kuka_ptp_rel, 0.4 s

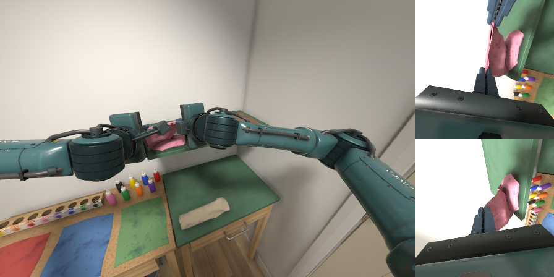R joints 87 34 -76 121 25 -69 -17, 540 -18 1282, 89 37 -26, -26 -5 -96, 2. L joints 109 38 -99 129 28 -82 9, 519 88 1277, 96 -9 -26, -27 -5 -96, 3. Torso joints 508. Base. Head -12 30. Camera 118 -19 1461, 85 -18 -50, -21 -98 0

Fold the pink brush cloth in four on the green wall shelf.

R: PTP_REL {A1 6.91, A2 -2.01, A3 4.69, A4 -3.29, A5 13.42, A6 -4.19, A7 -4.37}
R: GRIP(0.0)
L: PTP_REL {A1 5.42, A2 0.68, A3 6.67, A4 -3.25, A5 14.00, A6 0.60, A7 -6.65}
L: GRIP(0.0)
